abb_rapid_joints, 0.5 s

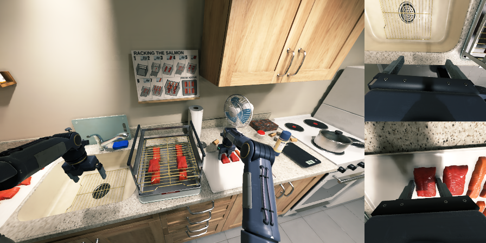R joints 15 59 -6 48 -15 67 -18, 623 -396 196, 0 0 -100, 9 -100 0, 58. L joints 14 20 1 88 -21 69 -6, 462 369 358, 0 0 -100, 0 -100 0, 110. Torso joints 582. Base. Head -8 32. Camera 62 -12 888, 84 -12 -53, -14 -99 0
T_ROB_R: MoveAbsJ [15.3,59.0,-5.6,48.1,-15.4,67.3,-18.0], vmax, fine, tool0;
T_ROB_R: g_MoveTo 57.8;
T_ROB_L: MoveAbsJ [14.1,19.5,0.9,87.7,-21.1,69.3,-6.2], vmax, fine, tool0;
T_ROB_L: g_MoveTo 110.0;
Set_torso [581.9];
Set_base [0.0,0.0,0.0];
Set_head [-7.9,32.1];

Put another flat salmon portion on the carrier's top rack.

T_ROB_R: MoveAbsJ [12.4,52.9,-5.8,50.0,-15.4,72.3,-16.9], vmax, fine, tool0;
T_ROB_R: g_MoveTo 53.7;
T_ROB_L: MoveAbsJ [14.1,19.4,0.9,87.8,-21.1,69.3,-6.3], vmax, fine, tool0;
Set_base [0.1,0.0,0.0];
